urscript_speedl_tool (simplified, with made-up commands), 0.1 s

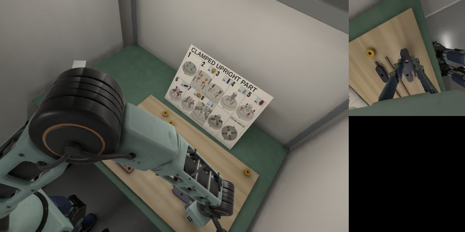R 162 744 92, 1 100 0, -75 1 -66, 26. Base. Camera 821, 10 83 55, 99 -12 0

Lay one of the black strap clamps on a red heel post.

speedl(in_tool([-0.259, -0.042, -0.058, -0.03, -0.01, 0.17]), a=5)
rq_move(253)
set_base([0.000, 0.000, 0.00])
